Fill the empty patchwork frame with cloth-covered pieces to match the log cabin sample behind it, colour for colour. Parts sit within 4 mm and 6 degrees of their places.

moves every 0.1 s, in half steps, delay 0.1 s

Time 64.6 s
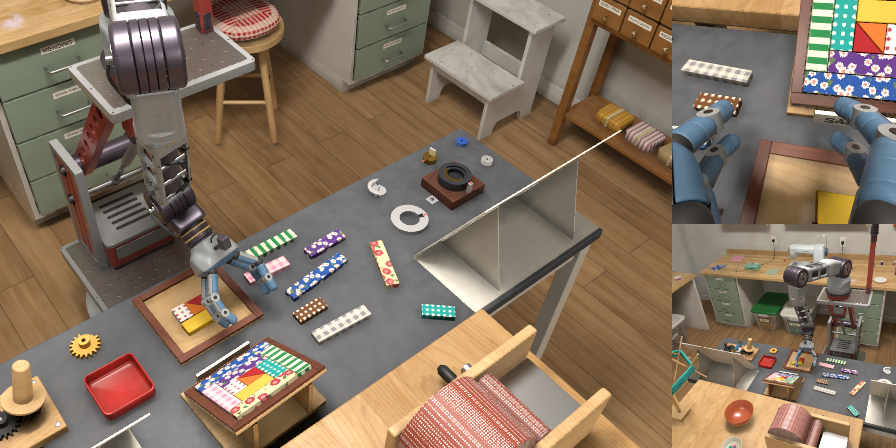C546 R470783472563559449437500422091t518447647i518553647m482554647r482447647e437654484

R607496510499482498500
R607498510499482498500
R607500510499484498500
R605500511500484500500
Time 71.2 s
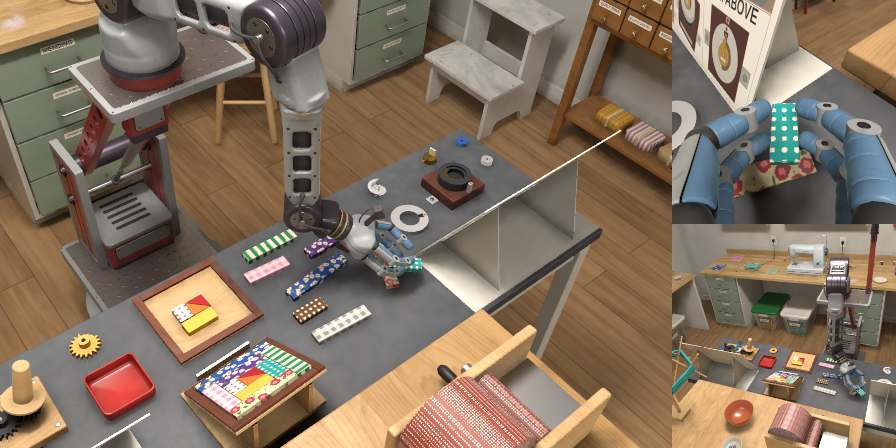C546 R543786508584555501501500400021t518482646i518518647m482521648r482479648e484657514

R442504587500494500500
R442506587m500495498r500505498
R441506585502494499500m500494498
R442508587502494499500r500506498
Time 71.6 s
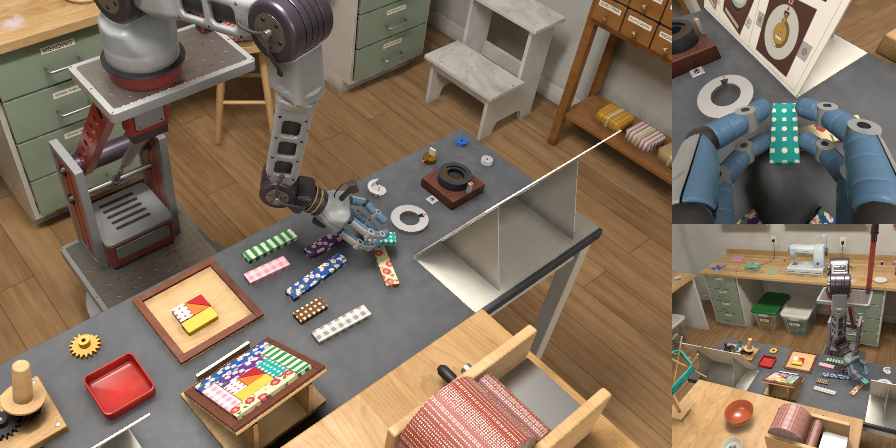C546 R531786527583555504505499400021t518481646i518519647m482521647r482479647e487658517

R443510584500494500500
R444512586500494500500m500494498
R444514581500494500500m500493498r500507498
R448518575500492500500
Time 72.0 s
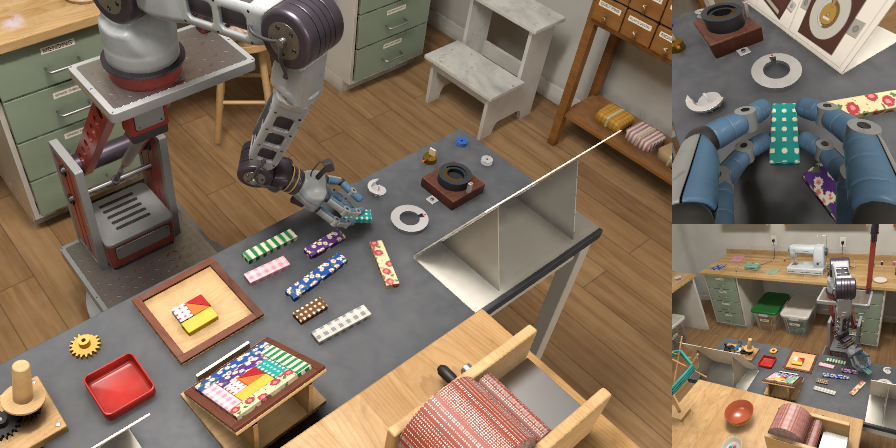C546 R518788545583555507509500400021t518481646i518519647m482521647r482479647e492664522

R462520554500492500500
R479520531500494500500m500492498r500508498
R491514515
hold
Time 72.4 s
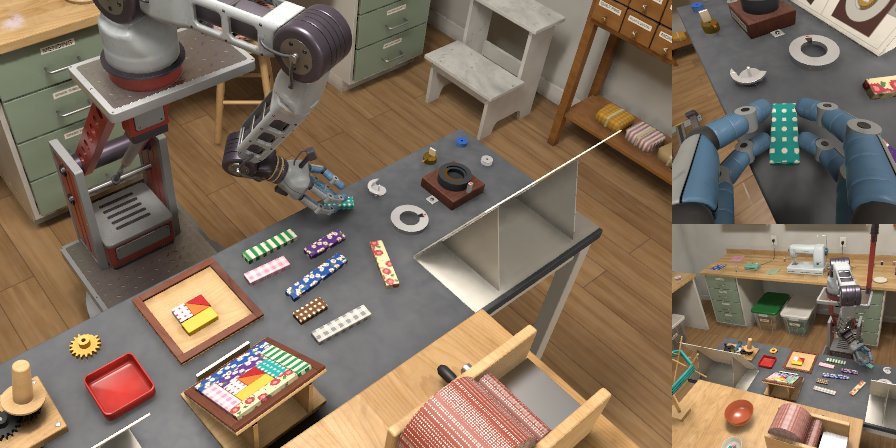C546 R510792557583555511514499401021t518481646i518519647m482521647r482479647e495674526

R500500500r500509498
Rm500491497
hold
hold
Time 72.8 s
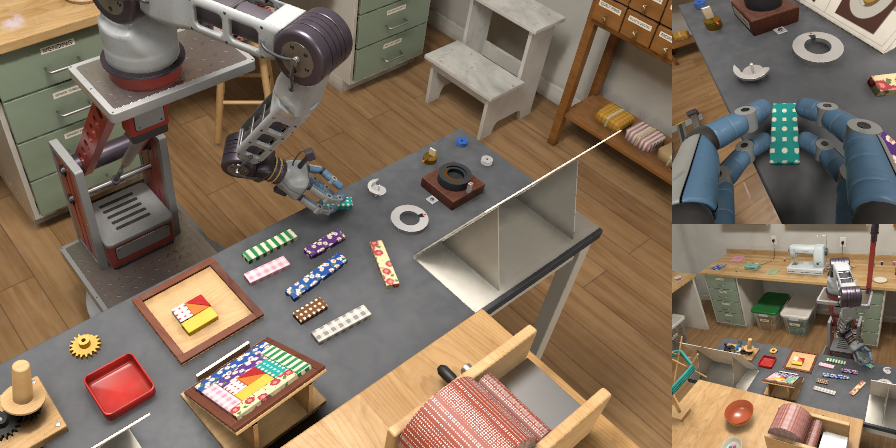C546 R509792558583555512514500401021t518481646i518519647m482521647r482480647e495675526

R500506500m500490497r500510497
R500510500
R500512500
R500512500
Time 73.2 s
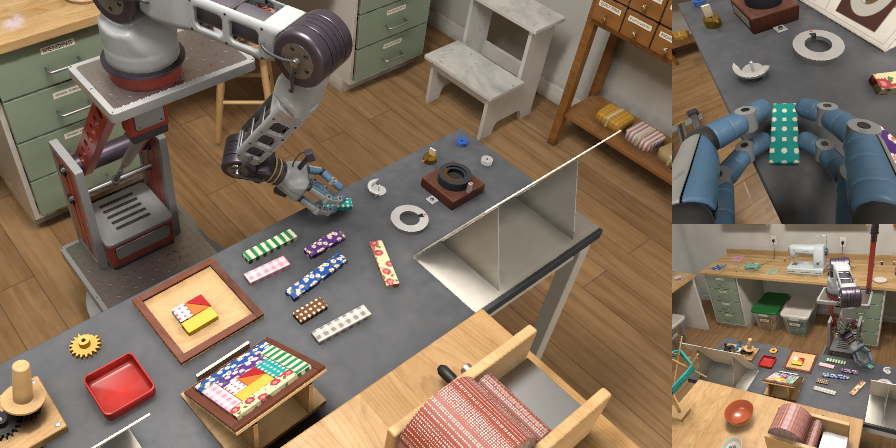C546 R509793558583555512514500401021t518481646i518519647m482520647r482479647e495676526

Rm500489497r500511497
hold
Rr500511497
hold
Rt500498500i500502500m500490497r500510497
Rt500494500i500506500m500494497r500506497
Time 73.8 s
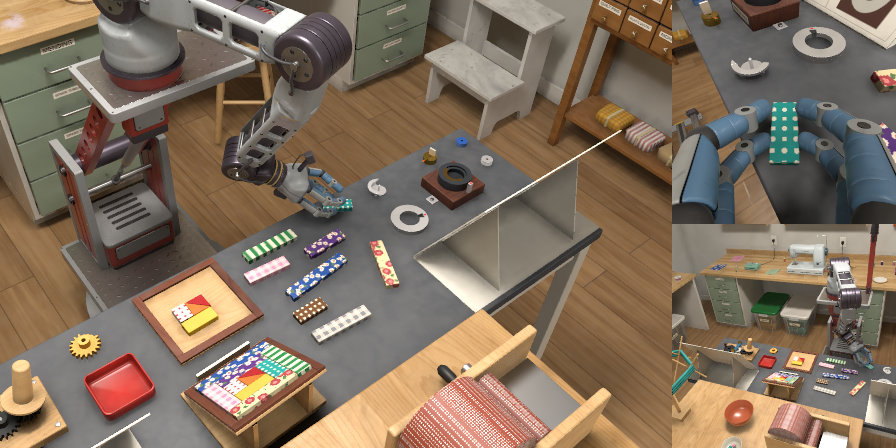C546 R509794558583555512514500401021t518481646i518519647m482520647r482480647e495677526

R500500500t500491500i500509500m500499498r500501497
Rt500490500i500511500m500504498r500496498
Rt500489500i500511500m500510499r500491499
R500498500t500489500i500511500m500515500r500485500
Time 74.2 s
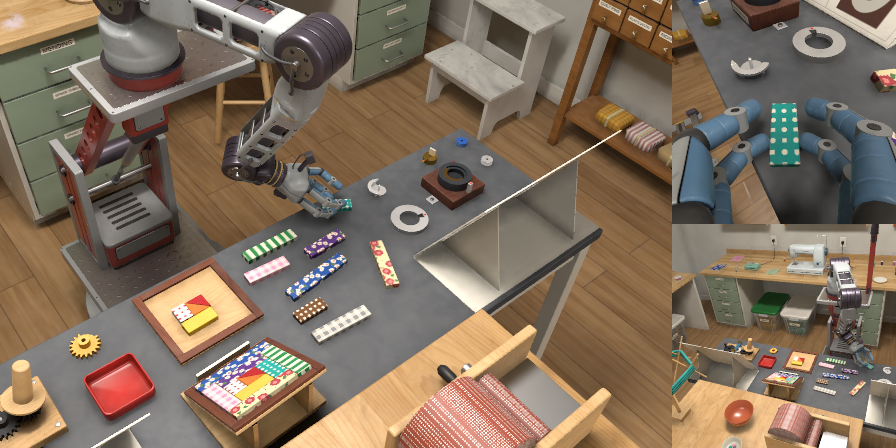C546 R509794558583555512514500401042t518471647i518529647m482523645r482477645e495677526

R500494500t500489500i500511500m500517501r500483501
R500482500500502500500t500489500i500512500m500516501r500484501
R501470502500508500500t500489500i500512500m500514501r500486501
R503466501500518500500t500489500i500512500m500512501r500487501
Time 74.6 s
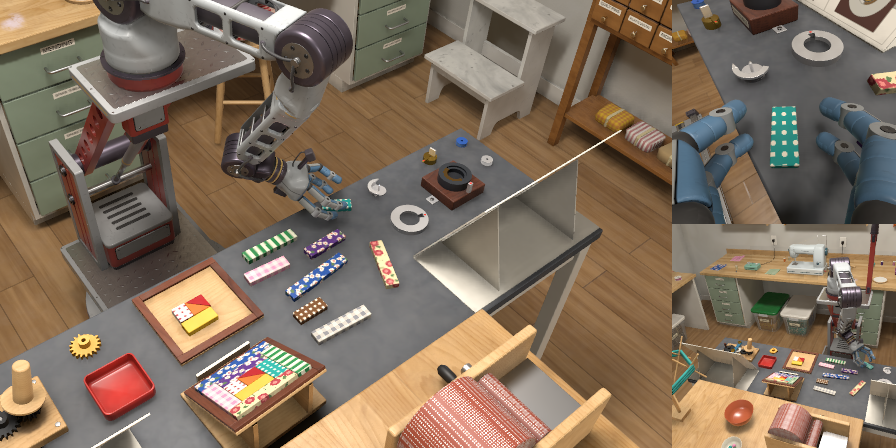C546 R509792557583555510513500401070t518456647i518542647m482542646r482458646e496675527

R503470503501530502500t500489500i500512500m500512500r500488500
R503478503501536502500t500492500i500509500m500509500r500491500
R503482503500538500500
R503488501500538500500
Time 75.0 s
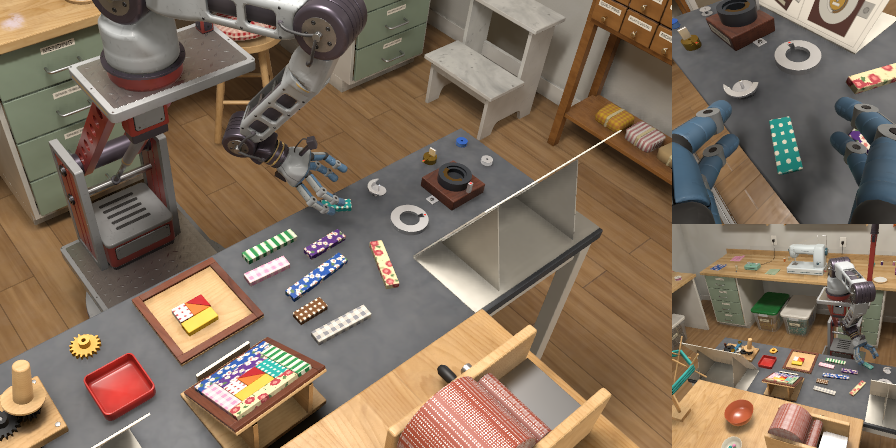C546 R510786557582556493491500400096t518444647i518555647m482555647r482445647e503670540

R503490503501538502500
R505492502501538502500
R505494502498538501500
R503496503498540501500
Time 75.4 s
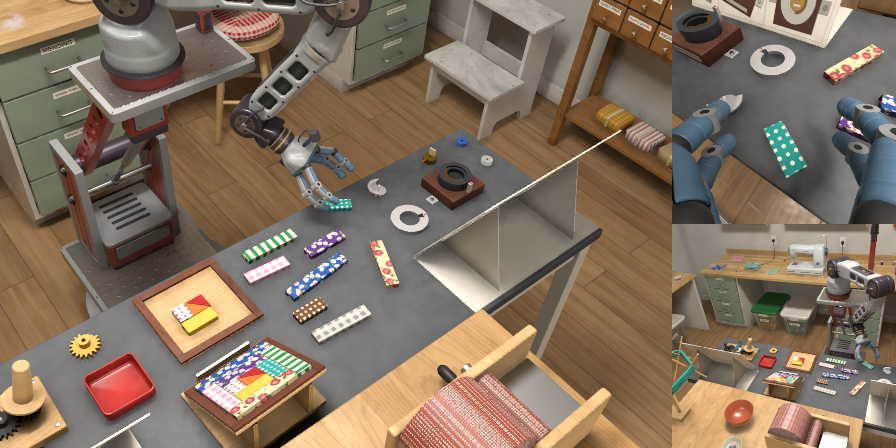C546 R510784557577557472465501406098t518443647i518557647m482557647r482443647e510668564

R504498505501540502500
R505498502501540502500
R505500502501538502500
R505502502501538502500
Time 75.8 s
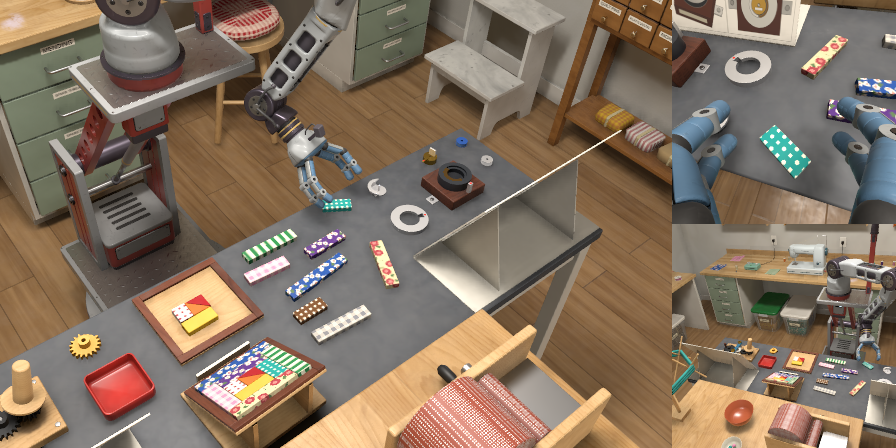C546 R511784557566558452441500420098t518443647i518557647m482557647r482443647e511663587

R505502502501540502500
R503504503501540502500
R503506503501538502500
R505506502501538502500
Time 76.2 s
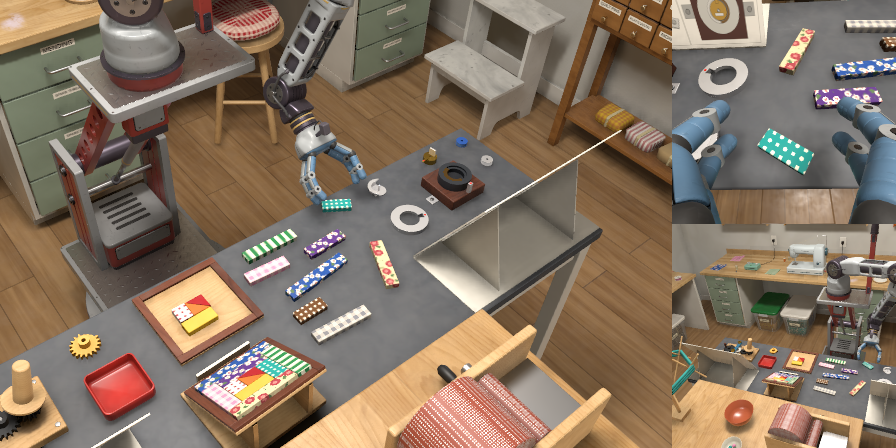C546 R511784556549558436421500439098t518443647i518557647m482557647r482443647e508658601

R505506502503538501500
R503508503503538501500
R503508501503536501500
R503510501501536502500
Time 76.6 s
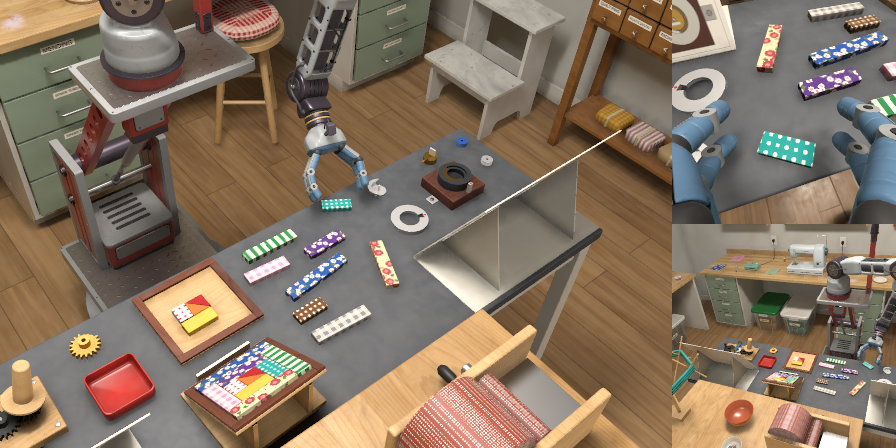C546 R511786556530559425407500464098t518443647i518557647m482557647r482443647e507655606

R503512501501534502500
R503512501503526501500
R502510499502516499500
R500508500500508500500
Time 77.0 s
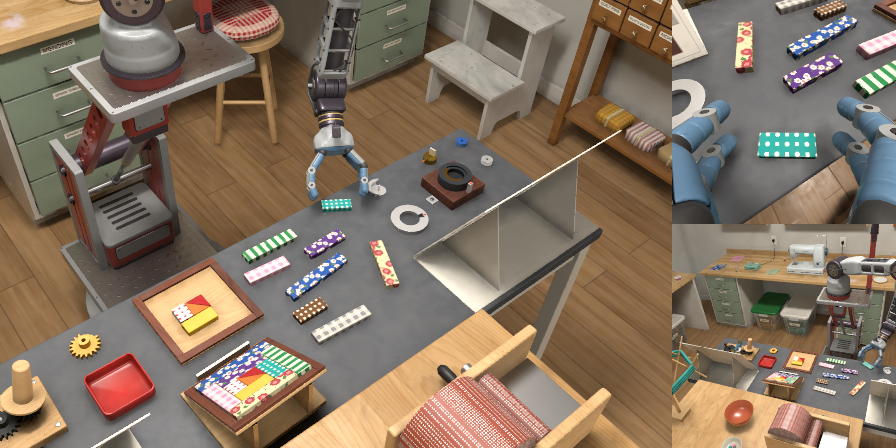C546 R511788556513561421401500484098t518443647i518557647m482557647r482443647e507656606

hold
R500500500
hold
R500502500t500503500i500499500m500499500r500501500
R498512496t500507500i500496500m500495500r500505500
R498522495t500510500i500492500m500492500r500508500
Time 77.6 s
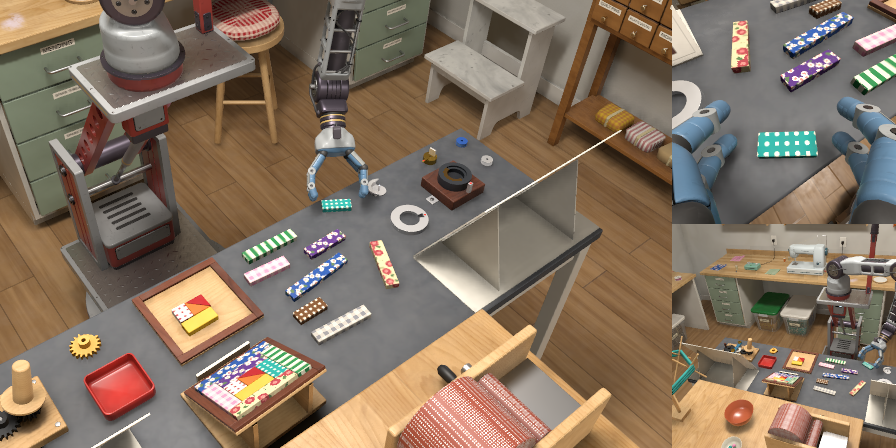C546 R511789556511560421401500487097t518444647i518557647m482556647r482443647e507657606

R498524495t500510500i500490500m500490500r500511500
R498520496500498500500i500489500m500489500r500511500
R499514498t500504500i500489500m500490500r500510500
R500508500t500504500i500496500m500495500r500505500
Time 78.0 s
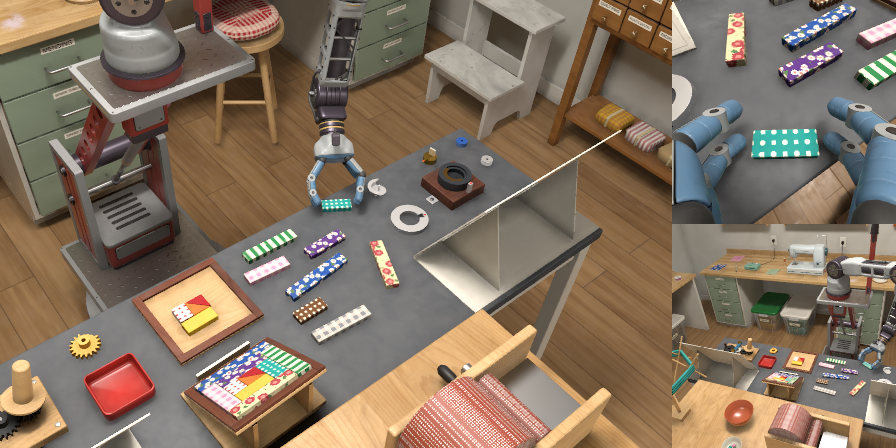C546 R511793555511560421401500486075t518455647i518546647m482546647r482455647e508661606

Rt500501500m500499500r500501500
R500502500t500496500i500496499m500495499r500505499
Rt500499500i500490499m500489499r500511499
R499496498t500502500i500490499m500488499r500511499
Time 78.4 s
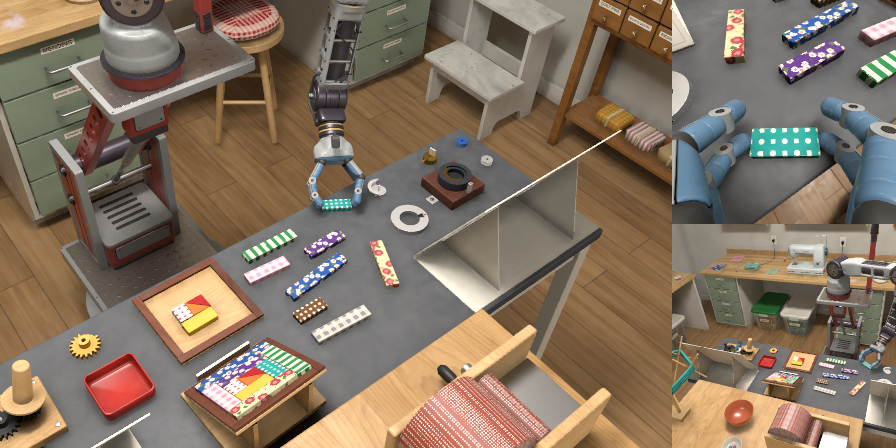C546 R511794555511560421401500486068t518457647i518541647m482542647r482459647e508662606

R495482493500502500500m500489499
R489466485500506500500
R471462465500516500500
R453466442500526500500t500503500i500508501m500498500r500502500
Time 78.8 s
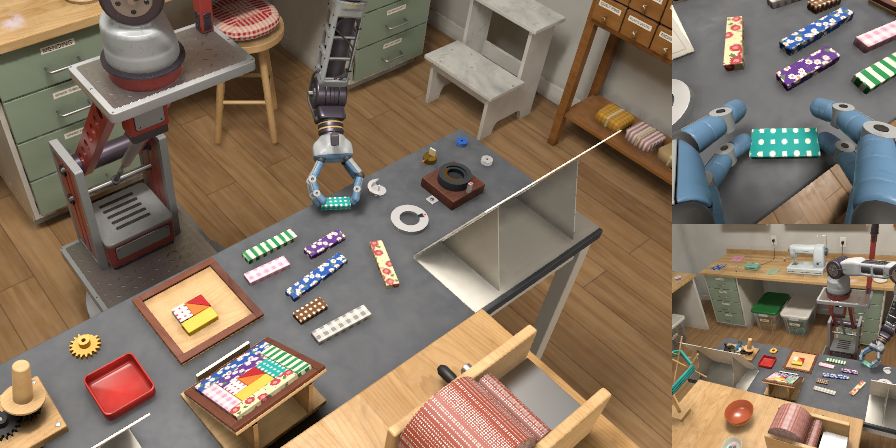C546 R510791554510560421401500488057t518458647i518531646m482540646r482460646e508659604

R441474425500530500500i500508501
R437480421500530500500t500502500
R434486420500528500500m500496500r500503500
R435490422498526501500r500504500
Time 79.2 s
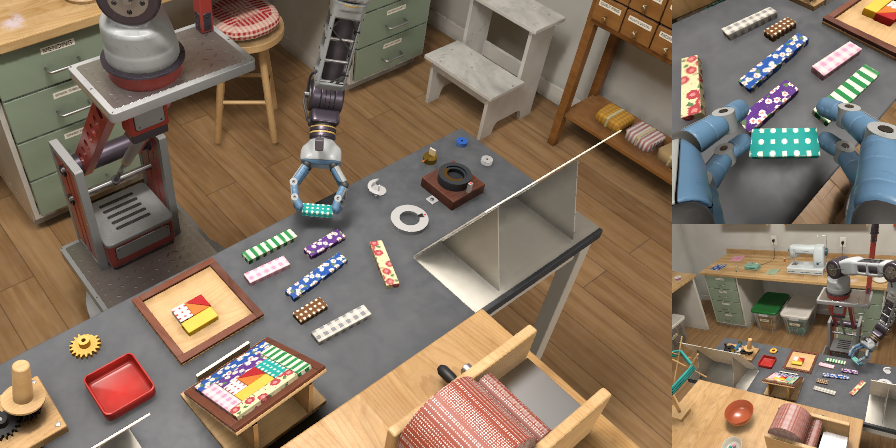C546 R498785539494561421400500508061t518461647i518538647m482541647r482459646e508653589

R436492419498524501500
R436494419500524500500m500495500r500505500
R434496420500524500500
R434498420498524501500r500505500
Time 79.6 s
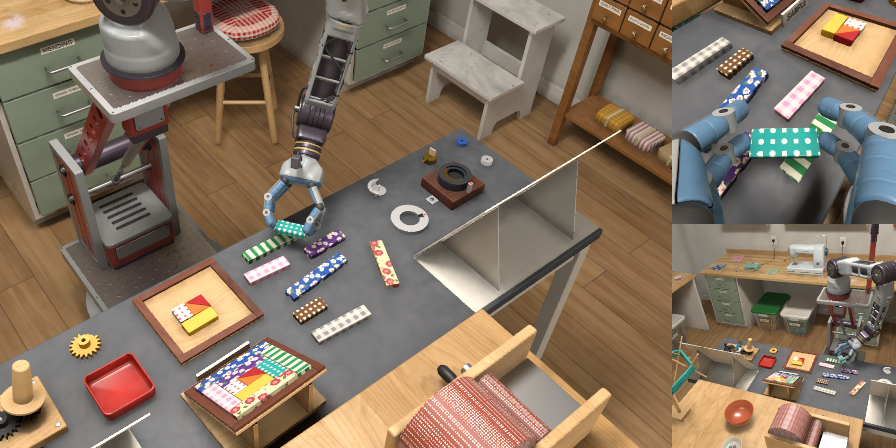C546 R483783522479561423403500526062t518461647i518539647m482541647r482459647e507651568

R434498420498526501500m500494500r500506500
R436500419500526500500
R436502419500526500500m500493500
R434502420500526500500r500507500
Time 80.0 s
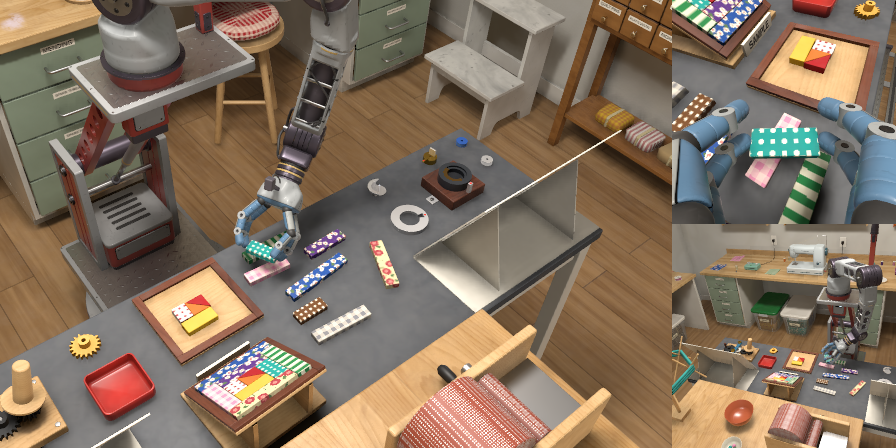C546 R469783505465560428410500544062t518461647i518539647m482541647r482459647e501651546

R434504420500530500500
R437506421500532500500m500493499
R447512434500532500500r500508499
R459514450498532501500m500492499
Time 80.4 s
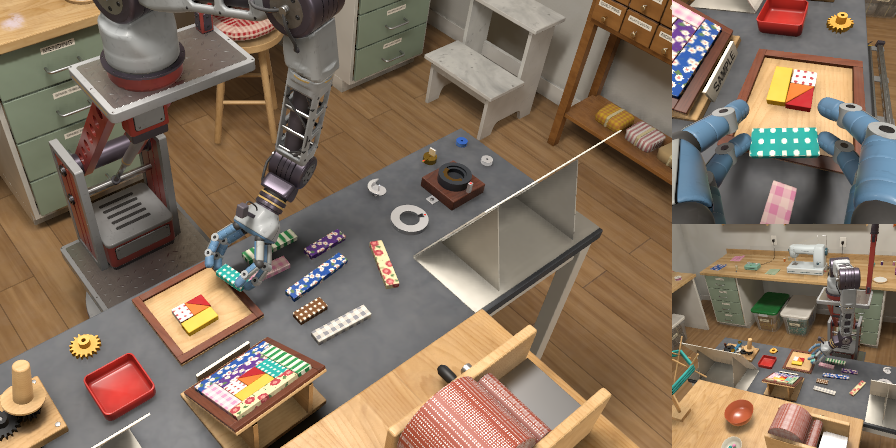C546 R455784488450561438422500562062t518461647i518539647m482541647r482459647e490651524

R478514470498524501500
R490512487500516500500r500509499
R497508497m500491499
hold
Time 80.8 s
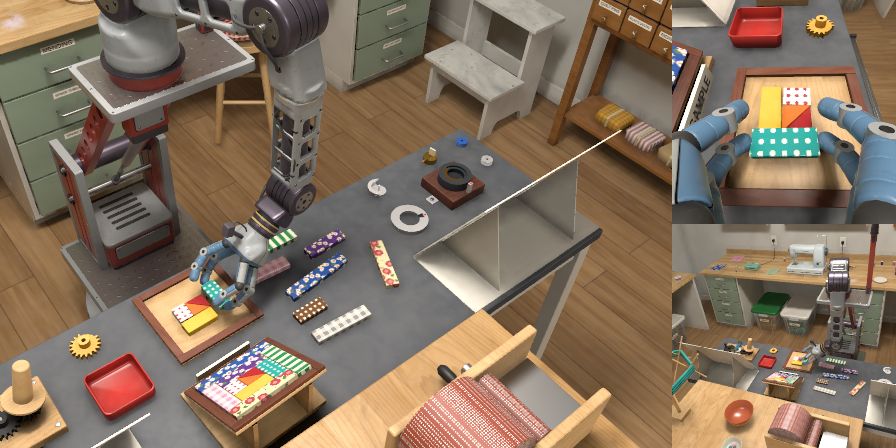C546 R448787481440560448435500576062t518461647i518539647m482541647r482460647e484654515

hold
Rm500490499r500510499
hold
R503504501
R503510503
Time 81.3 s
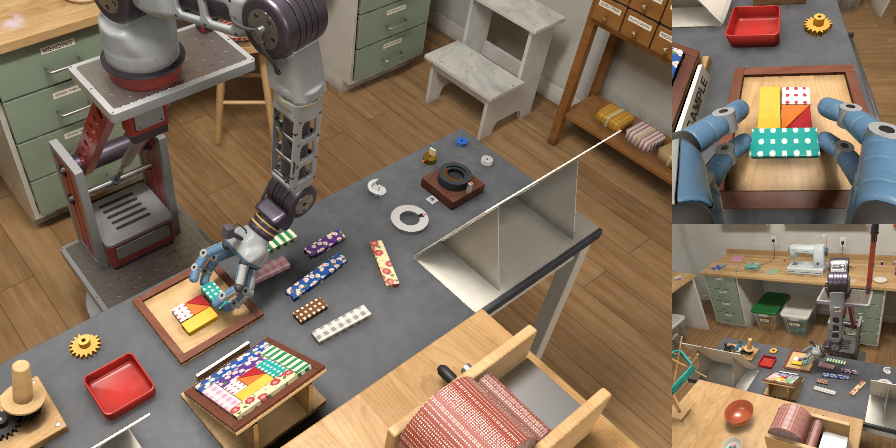C546 R448787481439560448435500576062t518461647i518539647m482541647r482460647e484655515

R502516504m500489498r500511498
R498518501500498500500
R497518499
R497516497
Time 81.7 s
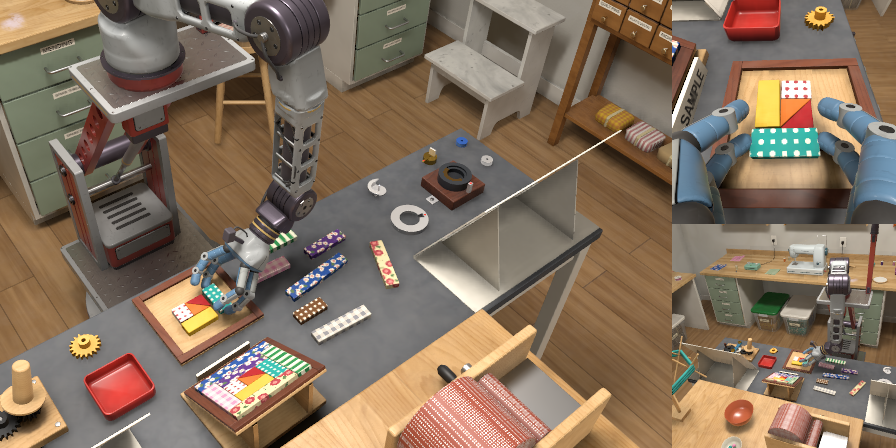C546 R449791481440560448434500576062t518461647i518539647m482540646r482460646e485658515

R498510496m500488499r500511499
R497506499r500512499
hold
hold
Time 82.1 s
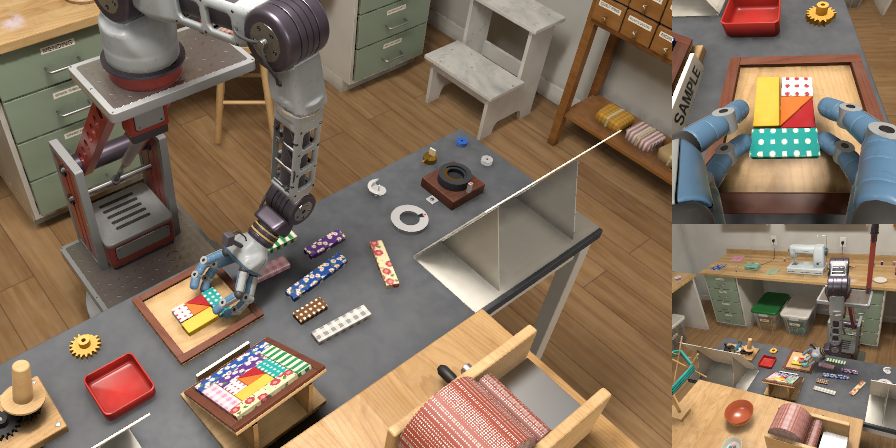C546 R448793481440560448435500576062t518461647i518539647m482540646r482460646e485660514

Rm500487499
Rr500513499
hold
Rm500487499
Rt500498500i500502500m500489499r500511499
Rt500494500i500506500m500493500r500507500
R500498500t500491500i500509500m500497500r500503500
Rt500490500i500511500m500502501r500498501
R500496500t500490500i500511500m500508501r500492501
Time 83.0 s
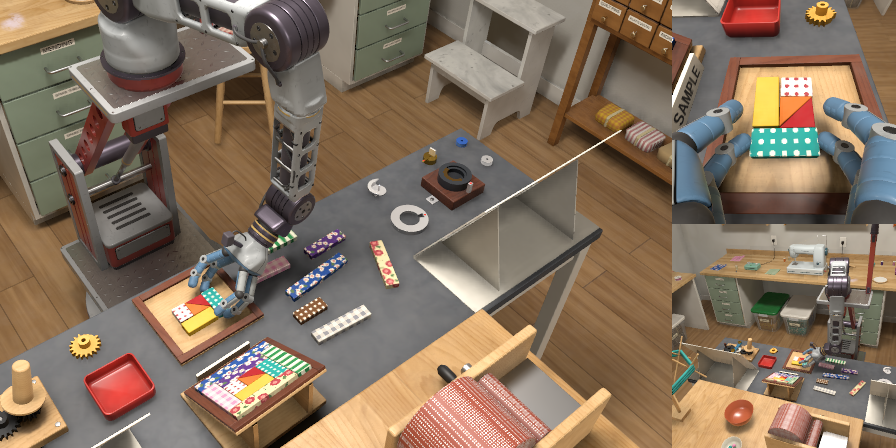C546 R448792481440560448434500576076t518454647i518546647m482541647r482459647e485660514

Rt500489500i500511500m500514501r500486501
R502494499t500489500i500511500m500518500r500482500
R505482502500498500500t500488500i500511500m500517499r500483499
R510470507500494500500t500488500i500511500m500515499r500485499
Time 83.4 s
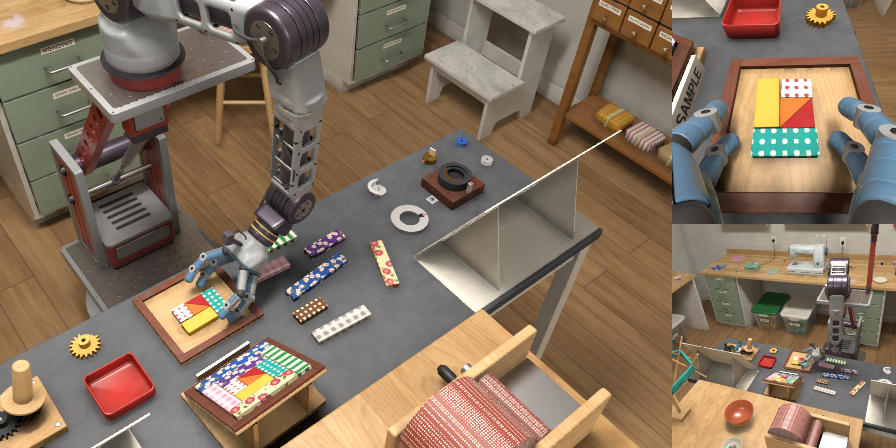C546 R448791481440560448434500575104t518440647i518559647m482557648r482443648e484659514

R520468515500482500500i500511500m500512499r500488499
R528472525500470500500t500495499
R538478531500464500500t500498500
R542486536500464500500
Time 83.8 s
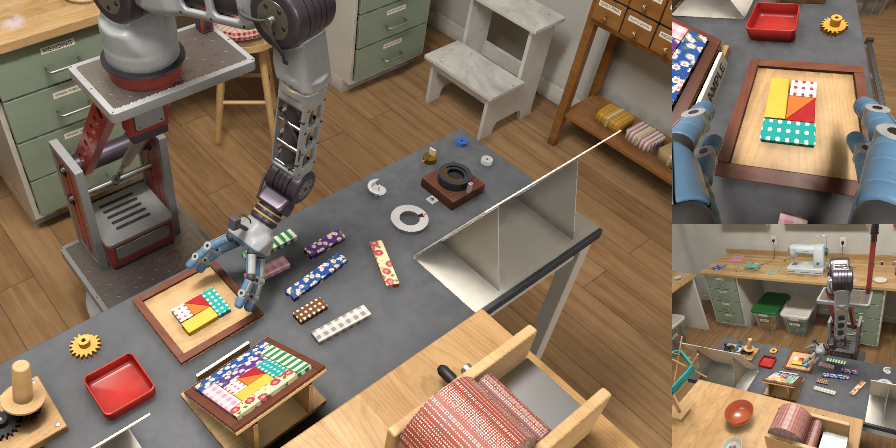C546 R453785485449561439423500564126t518429647i518572647m482572647r482428647e487653520

R548490540500462500500
R551492541500462500500
R554494544500464500500
R555496546500464500500
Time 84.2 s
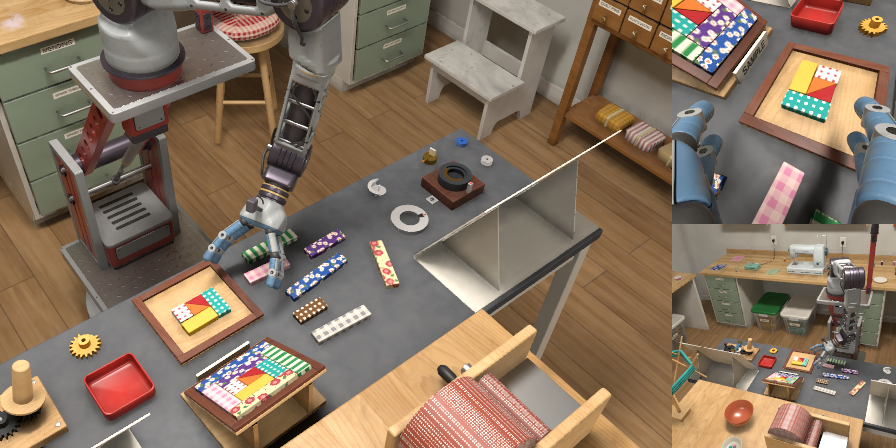C546 R464783493468561427409500540126t518428647i518572647m482572647r482428647e494651531

R557498545498462501500
R555500546500462500500
R557500545500462500500
R556502543500464500500
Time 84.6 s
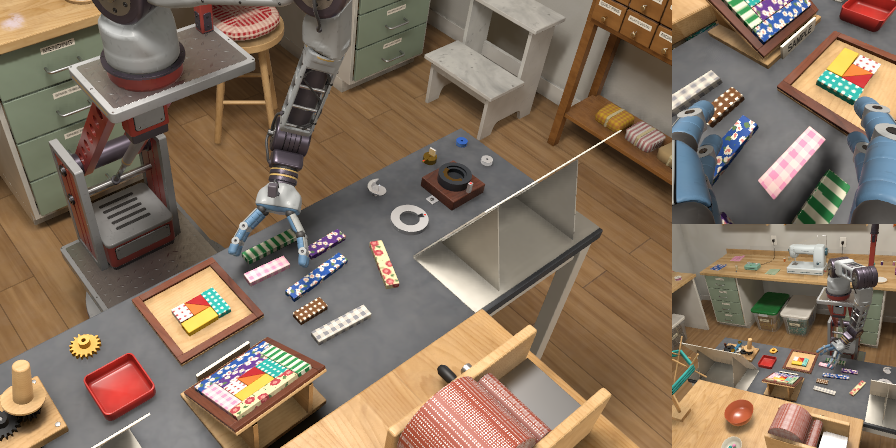C546 R477782503489561421401500514126t518428647i518572647m482572647r482428647e500651544

R556504543500464500500
R552504543500462500500
R551504541500462500500
R549506537500462500500
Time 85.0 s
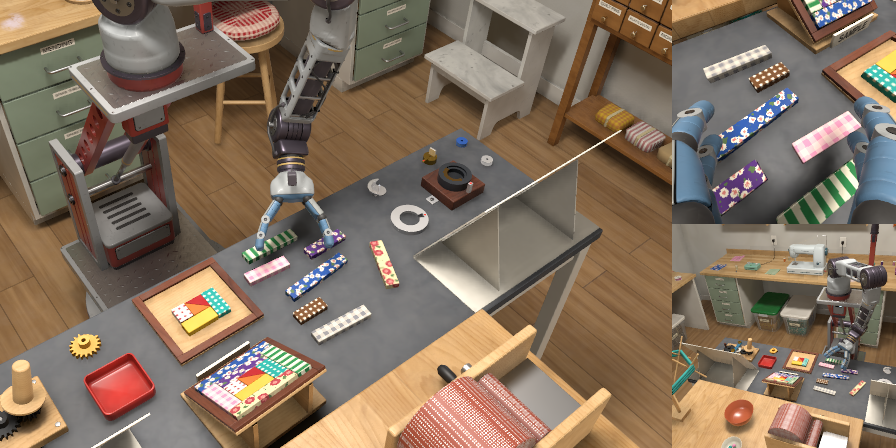C546 R489783512511560421401499486126t518428647i518572647m482572647r482428647e505653554

R547508536500462500500
R540508532500464500500
R537508530502462499500
R533510525502462499500
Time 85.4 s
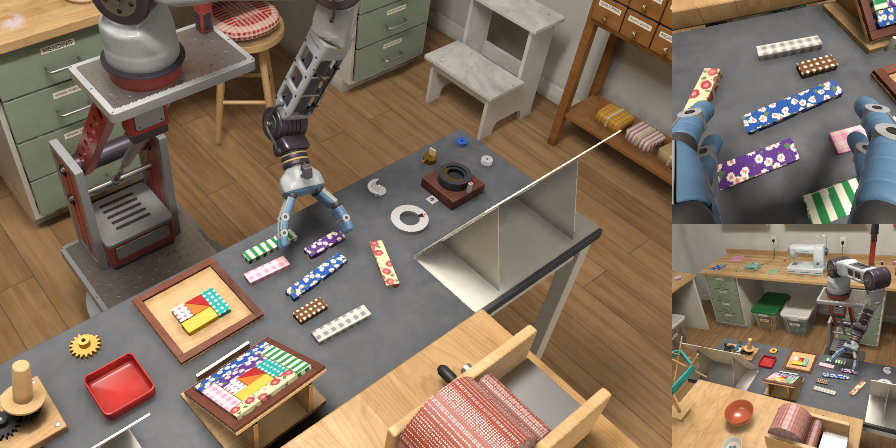C546 R500784520531560427408499460126t518428647i518572647m482572647r482428647e507656559

R526512519500464500500
R517514514500466500500
R510512509501474497500
R503510503501482497500
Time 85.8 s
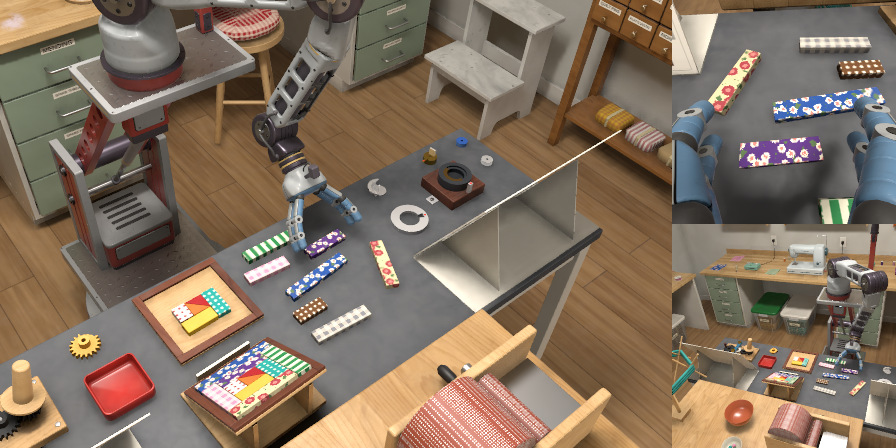C546 R505787524549561437422499438126t518428647i518572647m482572647r482428647e506660555

R501506502
hold
hold
hold
